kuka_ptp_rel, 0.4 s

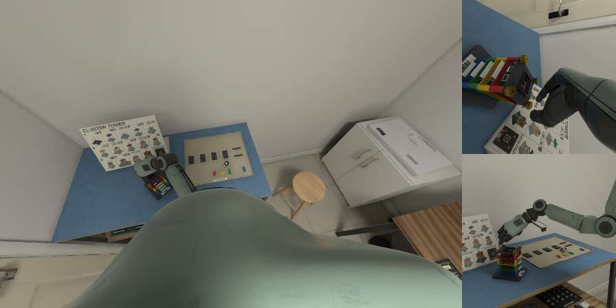R joints -26 9 96 36 -61 -103, 587 355 174, 69 22 -69, -30 95 0, 12, tips 20 34 149, 21 78 150, 8 52 89, -14 49 80. Torso joints 826. Base. Camera 97 -14 941, 52 -11 -85, -20 -98 0

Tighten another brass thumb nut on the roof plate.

PTP_REL {A1 0.00, A2 -0.24, A3 -2.44, A4 0.60, A5 2.45, A6 -1.37}
GRIP(11.8)
